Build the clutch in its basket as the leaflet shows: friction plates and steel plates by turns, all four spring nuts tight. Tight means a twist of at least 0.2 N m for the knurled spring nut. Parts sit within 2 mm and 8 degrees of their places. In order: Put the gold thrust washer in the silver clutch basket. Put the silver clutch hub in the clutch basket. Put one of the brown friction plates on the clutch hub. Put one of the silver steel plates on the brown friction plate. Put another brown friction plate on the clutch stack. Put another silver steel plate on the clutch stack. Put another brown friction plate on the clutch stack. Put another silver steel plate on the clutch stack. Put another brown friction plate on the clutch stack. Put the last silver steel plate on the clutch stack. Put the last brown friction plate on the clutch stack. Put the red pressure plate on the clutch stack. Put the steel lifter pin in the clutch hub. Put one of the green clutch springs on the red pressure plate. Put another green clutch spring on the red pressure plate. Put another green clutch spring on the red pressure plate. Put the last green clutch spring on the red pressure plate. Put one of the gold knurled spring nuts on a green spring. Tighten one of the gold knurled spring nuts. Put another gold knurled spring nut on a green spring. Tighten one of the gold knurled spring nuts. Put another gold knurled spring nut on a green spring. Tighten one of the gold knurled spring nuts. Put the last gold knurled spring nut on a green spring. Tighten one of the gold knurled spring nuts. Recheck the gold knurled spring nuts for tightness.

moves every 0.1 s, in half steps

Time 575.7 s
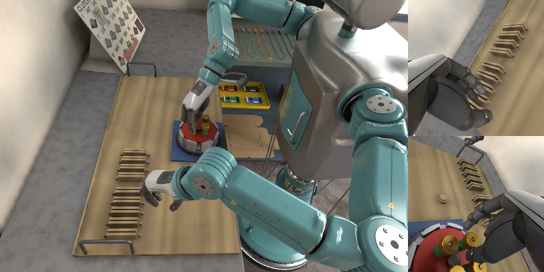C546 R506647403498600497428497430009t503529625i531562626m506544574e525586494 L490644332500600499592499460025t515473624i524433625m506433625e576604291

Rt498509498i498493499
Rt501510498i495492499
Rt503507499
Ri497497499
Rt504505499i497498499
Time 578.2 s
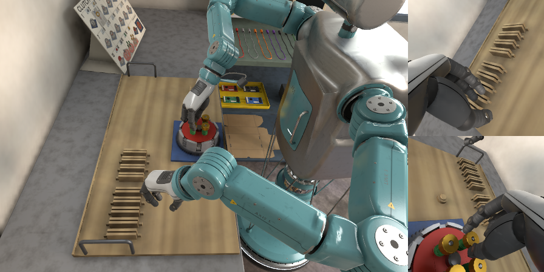C546 R505647403498600497428497430002t503533625i527558626m506544574e525586494 L490644332500600499592499460025t515473624i524433625m506433625e576604291

Rt506504498i495499498
Rt508503498i494499498
Rt508504498i493498499
Rt508505498i494497499
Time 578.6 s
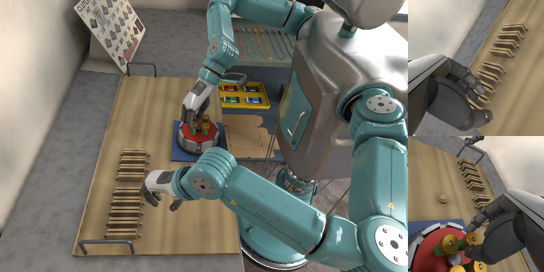C546 R505647403498600497428497430008t509530624i521562626m506544574e525587494 L490644332500600499592499460025t515473624i524433625m506433625e576604291

Rt507506498i495496499
hold
Rt501498500i498502500
Rt500495500i499505500
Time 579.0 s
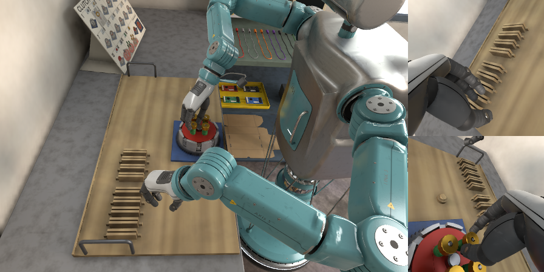C546 R505647403498600497428496430010t515529624i516565626m506544574e525587494 L490644332500600499592499460025t515473624i524433625m506433625e576604291

Rt498495500i501504500
Rt493498500i506502500
Rt487503500i511498500
Rt485507500i513494500
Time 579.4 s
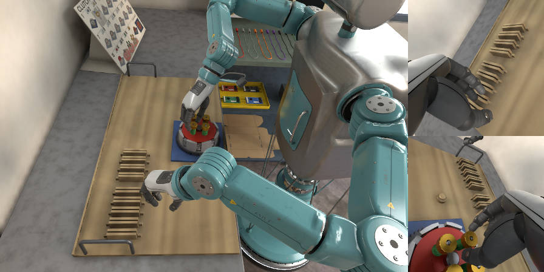C546 R505647403498600497428497430015t508525624i522568626m506544574e525586494 L490644332500600499592499460025t515473624i524433625m506433625e576604291

Rt490508499i510492499
Rt494508499i503493499
Rt499509498i498492499
Rt502509498i495492499
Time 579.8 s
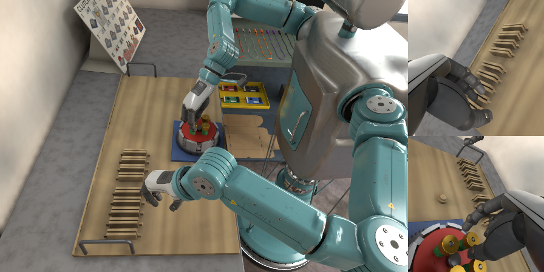C546 R505647403498600497428497430004t503532625i530559625m506544574e525586494 L490644332500600499592499460025t515473624i524433625m506433625e576604291

Rt503506499i496495499
Rt503505499
Rt504504499i496498499
Rt505504499i495499499
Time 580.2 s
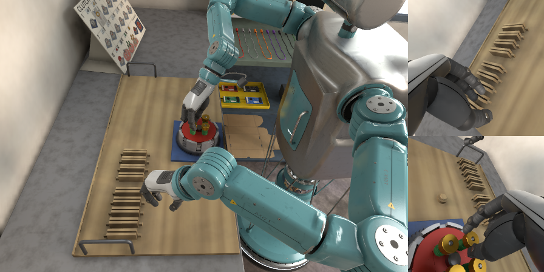C546 R505647403498600497428497430002t504533625i527557626m506544574e525586494 L490644332500600499592499460025t515473624i524433625m506433625e576604291

Rt506504498i494499498
Rt508504498i494498498
Rt508504498i494497499
Rt507505498i494496499
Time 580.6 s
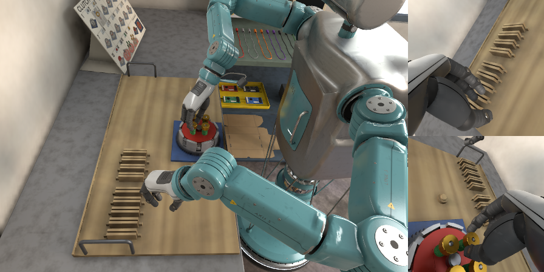C546 R505647403498600497428497430008t511530624i520563626m506544574e525587494 L490644332500600499592499460025t515473624i524433625m506433625e576604291

Rt506506498
Rt501499500i497501500
Rt500496500i499504500
Rt499495500i500505500
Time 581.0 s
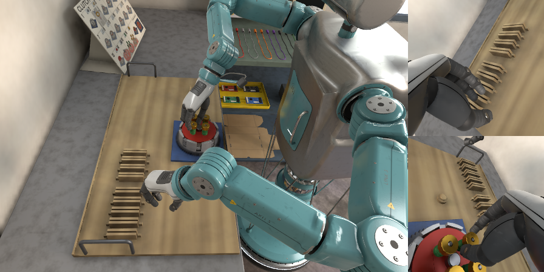C546 R505647403498600497428496430012t515528624i515566626m506544574e525587494 L490644332500600499592499460025t515473624i524433625m506433625e576604291

Rt495497500i504503500
Rt490501500i510500500
Rt486505500i513495500
Rt487508499i512493499
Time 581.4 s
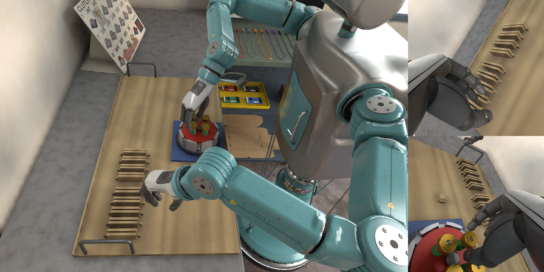C546 R505647403498600497428497430015t508526624i522568626m506544574e525586494 L490644332500600499592499460025t515473624i524433625m506433625e576604291

Rt492508499i506493499
Rt497509499i499493499
Rt501510498i495492499
Rt503507499
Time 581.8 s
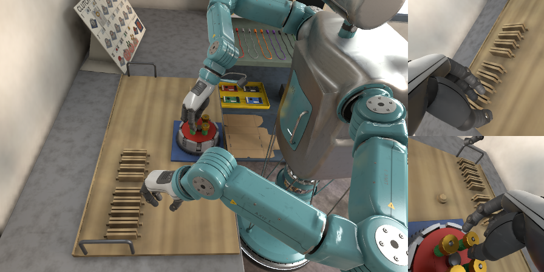C546 R505647403498600497428497431003t503533625i528558625m506544574e525586494 L490644332500600499592499460025t515473624i524433625m506433625e576604291

hold
Rt504505499i497497499
Rt505504499i496498499
Rt506504498i494499498
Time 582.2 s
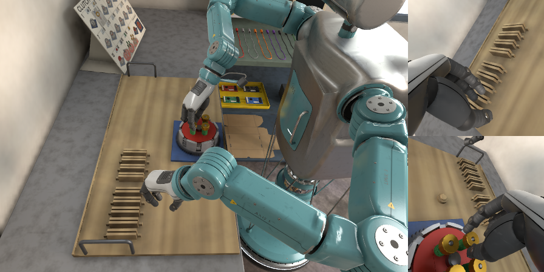C546 R506647403498600497428497430004t505532625i526559626m506544574e525586494 L490644332500600499592499460025t515473624i524433625m506433625e576604291

Rt507504498i493499498
Rt508504498i494498499
Rt507505498i494496499
Rt506506498
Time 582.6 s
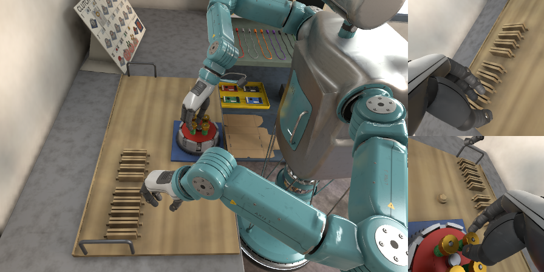C546 R505647403498600497428497430009t512530624i519563626m506544574e525587494 L490644332500600499592499460025t515473624i524433625m506433625e576604291

Rt502499500i496501500
Rt500497500i498503500
Rt499495500i499505500
Rt498496500i502504500
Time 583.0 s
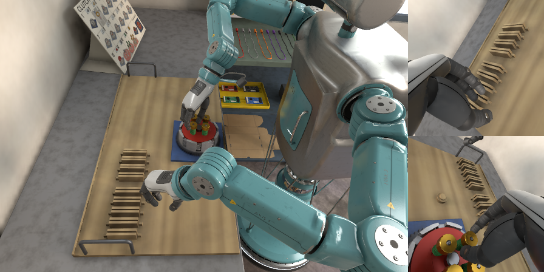C546 R505647403498600497428497430015t514526624i515568626m506544574e525586494 L490644332500600499592499460025t515473624i524433625m506433625e576604291

Rt492499500i507501500
Rt487504500i512497500
Rt486507500i513493500
Rt491508499i509492499
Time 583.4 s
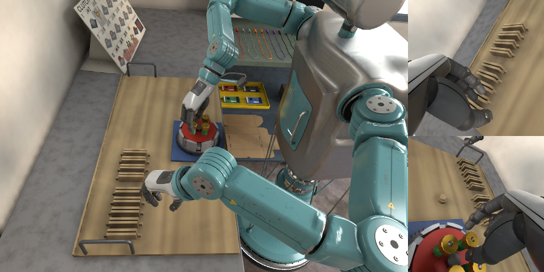C546 R505647403498600497428497430012t505528625i527566626m506544574e525586494 L490644332500600499592499460025t515473624i524433625m506433625e576604291

Rt495508499i502492499
Rt500510498i497492499
Rt502509498i495493499
Rt503506499i496496499
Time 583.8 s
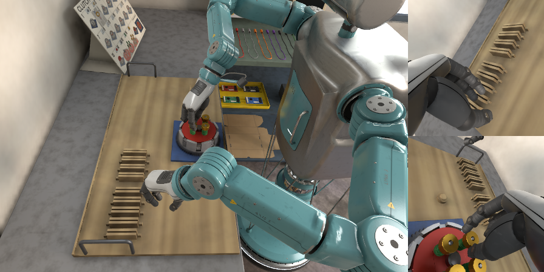C546 R505647403498600497428497430002t503534625i528557626m506544574e525586494 L490644332500600499592499460025t515473624i524433625m506433625e576604291

hold
Rt504504499i496498499
Rt505504499i495499499
Rt507503498i494499499
Rt508504498i494498498
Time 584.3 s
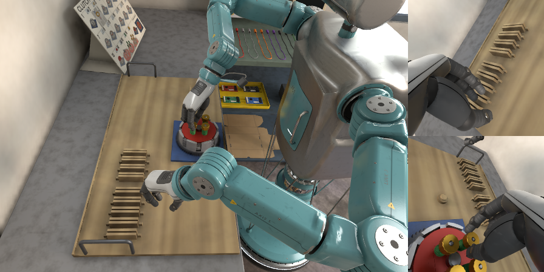C546 R506647403498600497428497430006t506531625i523561626m506544574e525586494 L490644332500600499592499460025t515473624i524433625m506433625e576604291

Rt508505498i494497498
Rt508506498i495496498
Rt506506498i496495499
Rt502499499i498502500
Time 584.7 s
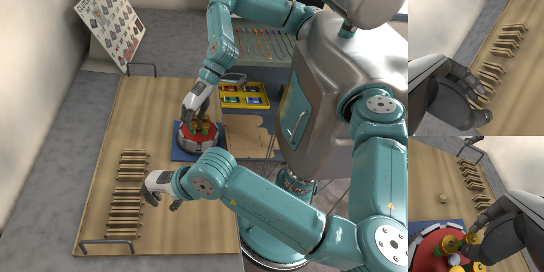C546 R505647403498600497428497430009t514529624i516564626m506544574e525587494 L490644332500600499592499460025t515473624i524433625m506433625e576604291

R498500501t500495500i499504500
Rt498495500i500504500
Rt494497500i504502500
Rt488502500i510499500
